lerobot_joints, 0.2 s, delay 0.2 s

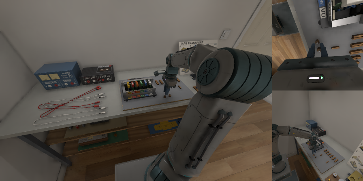R joints 61 13 45 105 -10 66 -98, 465 -163 65, 0 0 -100, 100 -8 0, 18. Torso joints 333. Base. Camera 7 134 504, 75 -14 -65, -19 -98 0
{"j1.pos": 60.5, "j2.pos": 13.2, "j3.pos": 44.9, "j4.pos": 105.0, "j5.pos": -10.3, "j6.pos": 65.7, "j7.pos": -97.6, "grip.pos": 16, "t1.pos": 332.9, "forward.pos": 0.0, "left.pos": 0.0, "turn_left.pos": 0.0}

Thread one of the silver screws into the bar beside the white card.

{"j1.pos": 59.8, "j2.pos": 14.6, "j3.pos": 44.3, "j4.pos": 107.2, "j5.pos": -11.5, "j6.pos": 62.5, "j7.pos": -96.6, "grip.pos": 13, "t1.pos": 332.9, "forward.pos": 0.0, "left.pos": 0.0, "turn_left.pos": 0.0}
